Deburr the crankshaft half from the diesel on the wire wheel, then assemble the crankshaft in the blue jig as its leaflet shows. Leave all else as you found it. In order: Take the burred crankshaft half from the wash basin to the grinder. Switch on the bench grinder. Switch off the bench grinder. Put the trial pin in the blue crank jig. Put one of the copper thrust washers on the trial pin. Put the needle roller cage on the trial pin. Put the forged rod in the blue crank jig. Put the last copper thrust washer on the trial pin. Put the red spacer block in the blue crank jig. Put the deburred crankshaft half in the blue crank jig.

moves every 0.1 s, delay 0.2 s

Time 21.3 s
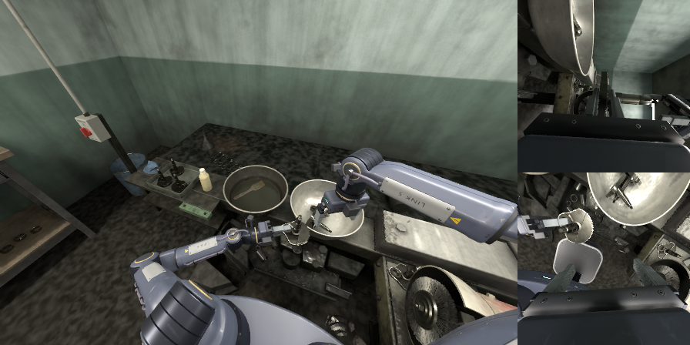C542 R559625327500600500598500518110e597554263 L530666344598501518501400500016e397667306 E518542

R463514520 L499498500499500497500
R461515521501499501460
R463517520501499501460
R472523515
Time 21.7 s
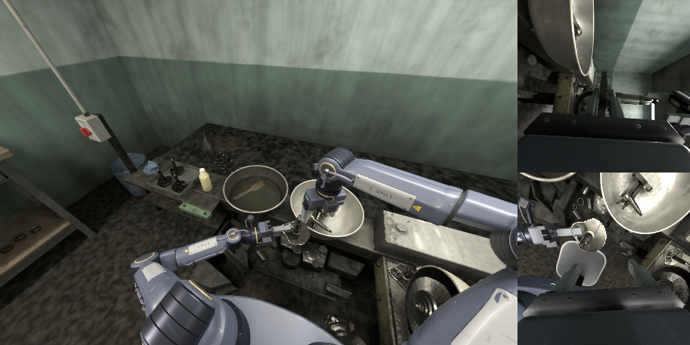C542 R546630334500600500598500520083e593558275 L531666344598501518501400500016e397667305 E518542

R481530509 L498499500500500497500
R490534504
R495536501
R498533500
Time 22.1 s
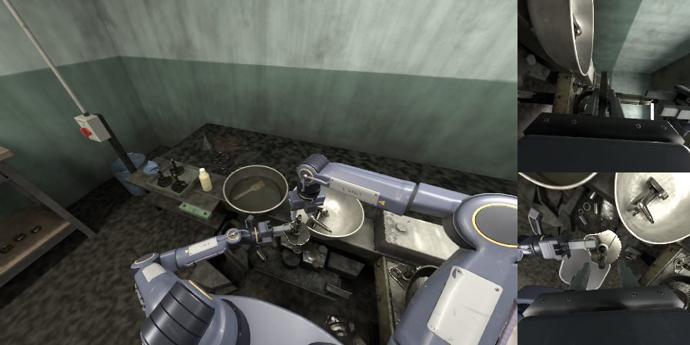C542 R536640340500600500598500521051e587563287 L531666344598500518500400500016e397668305 E518542

R499531500
R498526500500499500500
R498520500
R498510500
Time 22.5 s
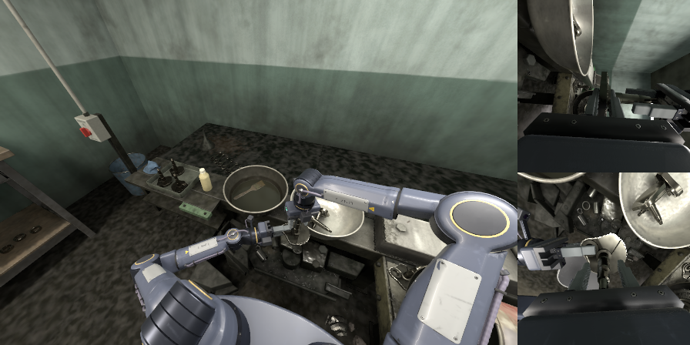C542 R536652340500600500598500521051e587568292 L530666344598500518500400500016e397668304 E518542

R499504500
hold
R499500500500500500460
R498500499500500500460
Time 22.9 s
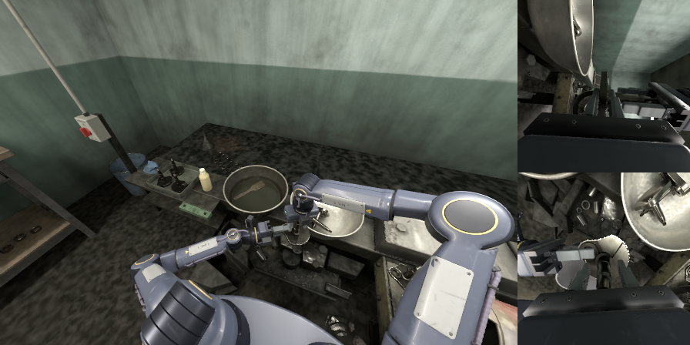C542 R535657340500600500598500521051e587570293 L530666344598500518500400500016e397668304 E518542

R498500499500500500460
hold
R499501500
R499501500500500500465
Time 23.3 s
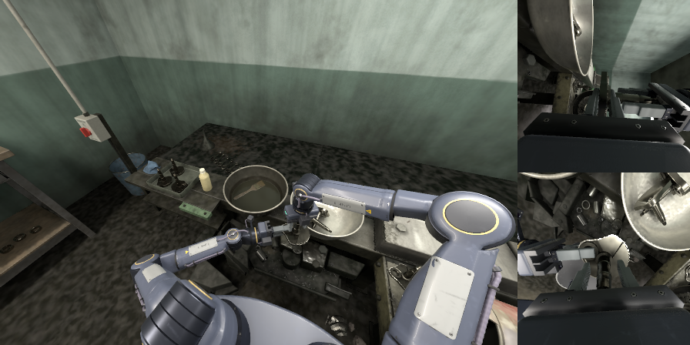C542 R535657340499600500598501521042e587570293 L530666344598500518500400500016e397668304 E518542

hold
hold
hold
hold
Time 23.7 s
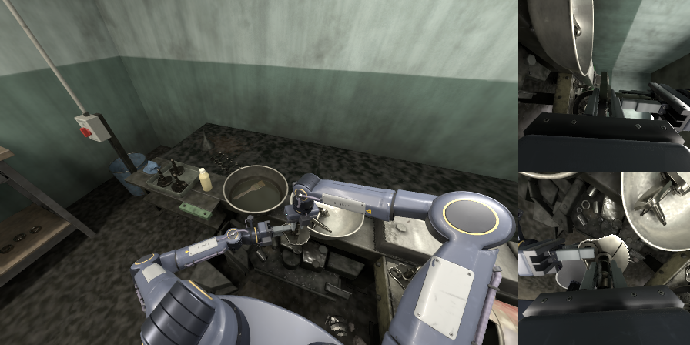C542 R535657340499600500598501521024e587570293 L530666344598500518500400500016e397668305 E518542

hold
hold
hold
hold
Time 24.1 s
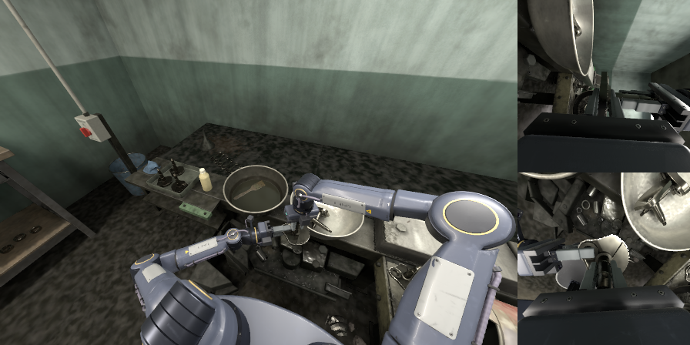C542 R535657340499600500598501521024e587570293 L530666344598500518500400500016e397668305 E518542

R497501501
R497502501
hold
hold
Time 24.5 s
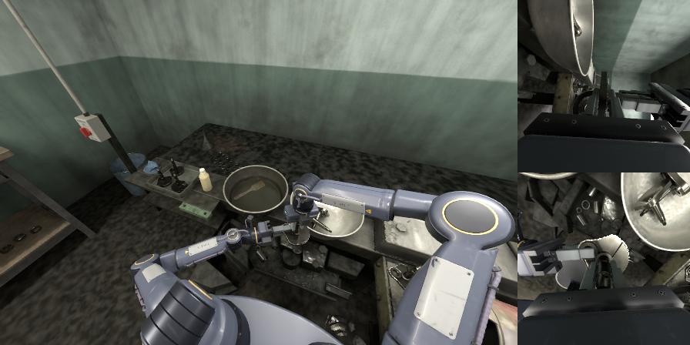C542 R535657340500600500598500522024e587570293 L530666344598500519500400500016e397668304 E518542

R498499500
R497498500 L500499499500501499530
R497498500
L500500499
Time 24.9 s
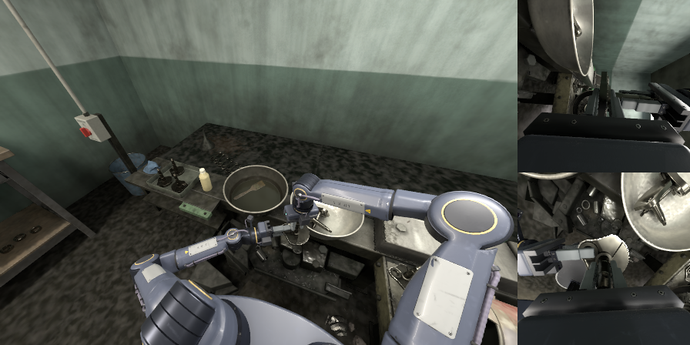C542 R535657340500600500598500522024e587570293 L530666344598500518500400500016e397668304 E518542

L500500499500500499500
hold
hold
R499496500
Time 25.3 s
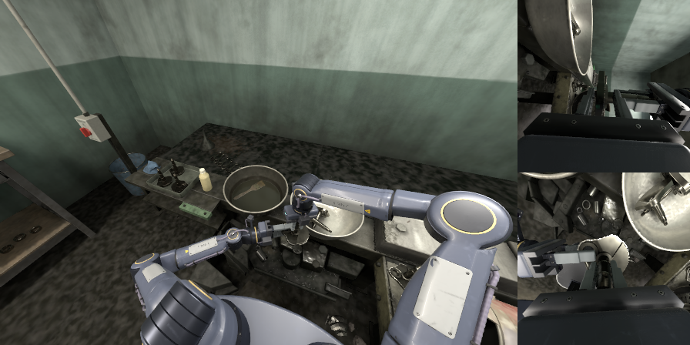C542 R535657340499600500598501521024e587571294 L531665344598500518500400500034e397668305 E518542

hold
L496502500
L487502498
L477501495
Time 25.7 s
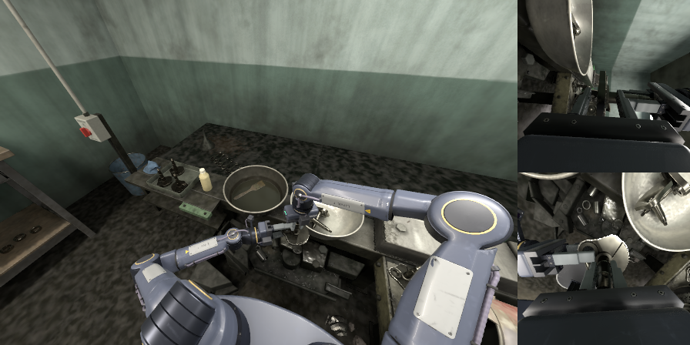C542 R535657340499600500598501521024e587571294 L531665344598500518499400500046e398668305 E518542

L469501494
L466502494
L469502495
L476501496
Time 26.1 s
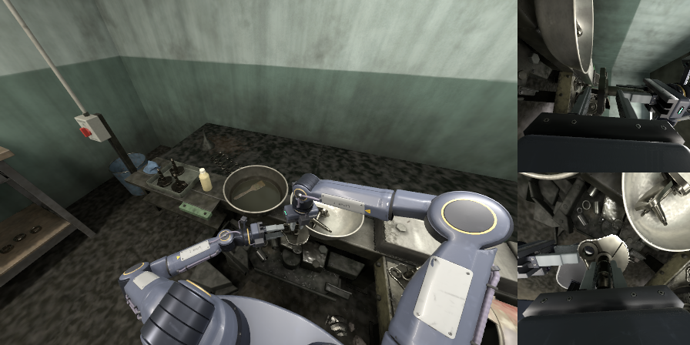C542 R535657340499600500598501521024e587571294 L521665342598500518500400500046e393668297 E518542

L487501498
L494501499
hold
hold
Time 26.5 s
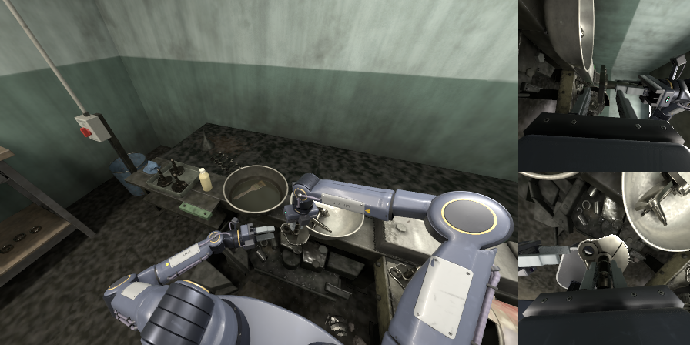C542 R535657340499600500598501521024e587571294 L513665341598500518500400500046e388667287 E518542

hold
hold
L499502500
L499503500
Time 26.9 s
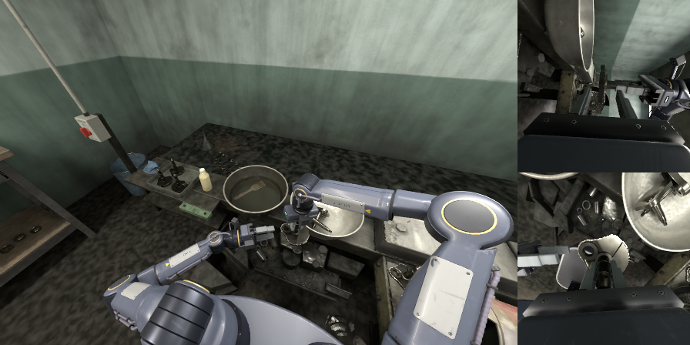C542 R535657340499600500598501521024e587571294 L513665341598500518499400500046e388667287 E518542

hold
hold
L498501500
hold
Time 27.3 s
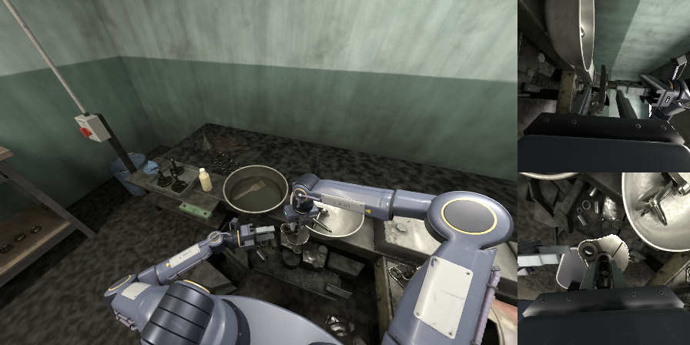C542 R535657340499600500598501521024e587571294 L513666341598500518499400500046e388667287 E518542

R505494499
R517488497
R529481495
R536475493500499499500
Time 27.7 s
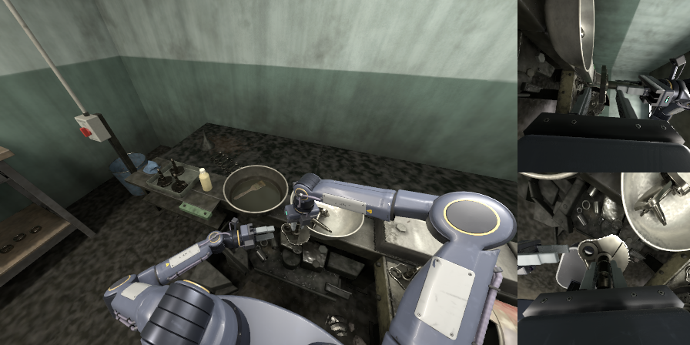C542 R537656340499600500598501522024e588570293 L513666341598499518499400500046e388667287 E518542

R539473492
R541474492e527489459
R540477492e524491461
R539477493500499499500e520491462
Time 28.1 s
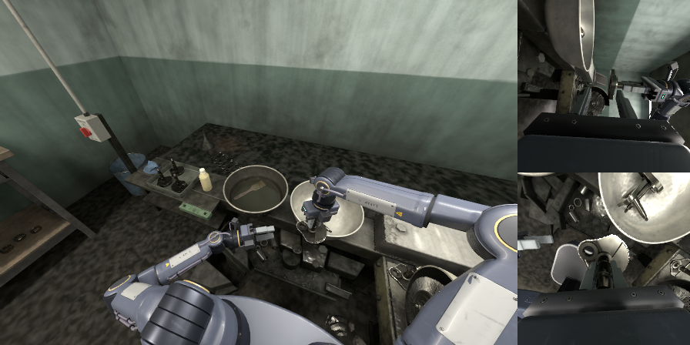C542 R552647337499600500597501522024e595565282 L513666341598499518499400500046e388667287 E518542

R540475493e516489461
R540476493500499500500e513490462
R541476493
R539477493500499499500
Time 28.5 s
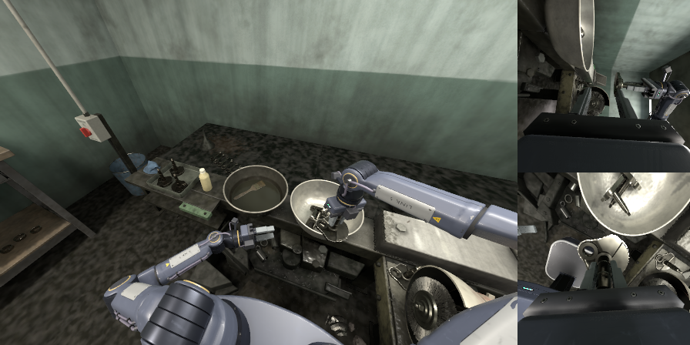C542 R569638334500600500597500524024e602562270 L513666341598499518499400500046e388667287 E518542

R540476492
R540476493
R540476492
R539476493500499500500
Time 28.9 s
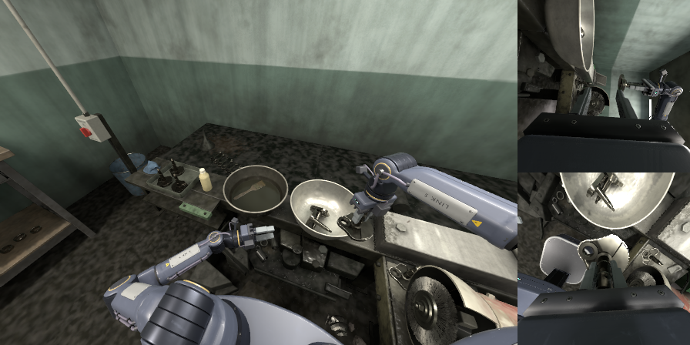C542 R586630331500600500597500525024e604559260 L513666341598499518499400500046e388667287 E518542

R536477493500499499500
R528482495
R517488497
R506493499
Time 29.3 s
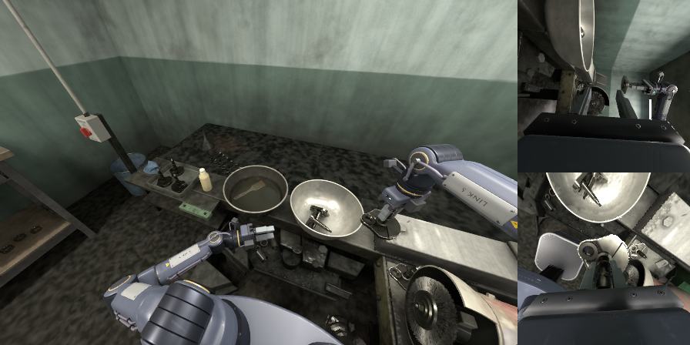C542 R602621328500600500597500526024e605557252 L513666341598500518499400500046e388667287 E518542

R500496499
hold
hold
L490494504503500504460
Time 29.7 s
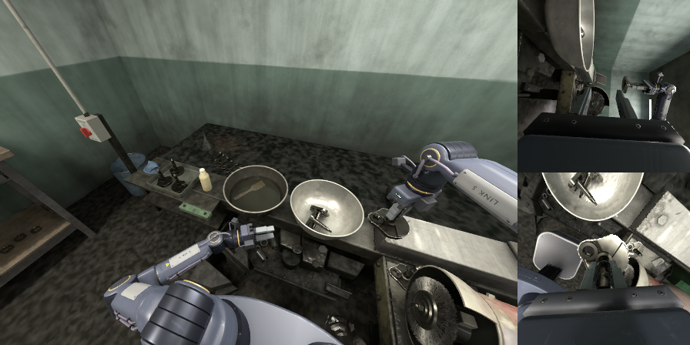C542 R605620328500600500597500526024e605556251 L513666341598499518499400500046e388667287 E518542

L480486509505500509460
L471479514508499514460
L466475517509499516500
L463472518510499516500
